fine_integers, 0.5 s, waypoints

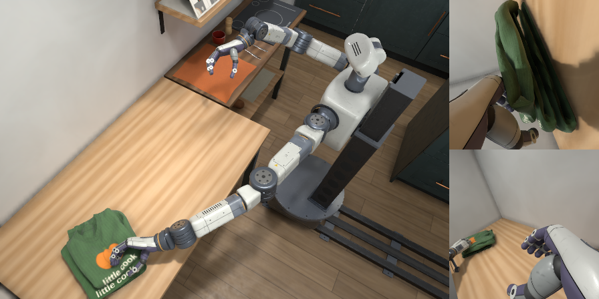R 445 370 1112, -43 70 -57, 79 59 13, 62, tips 15 8 124, 21 86 125, 4 85 125, -13 86 122, -28 88 109. L 250 1057 860, -9 91 -42, -99 -13 -7, 43, tips 15 -18 124, 21 -76 126, 4 -75 125, -12 -77 122, -28 -79 109. Base. Camera -101 1078 1917, 32 -46 -83, -76 -65 7
44489,37048,111234,-9413,-20505,-6534,6244,1493,803,12431,2058,8580,12530,440,8514,12513,-1250,8565,12198,-2774,8811,10893,25000,105675,85987,-16432,13863,9873,4251,1515,-1805,12422,2099,-7567,12575,421,-7546,12517,-1234,-7654,12150,-2756,-7862,10916,0,0,0

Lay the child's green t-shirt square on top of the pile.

44466,37051,111276,-9497,-20485,-6558,6271,1506,759,12426,2054,8590,12530,440,8508,12514,-1251,8568,12199,-2738,8792,10890,25282,105653,85787,-16428,13945,9799,2900,1524,-2480,12425,2098,-6735,12551,423,-6739,12518,-1232,-6844,12150,-2764,-7038,10916,1,0,-2
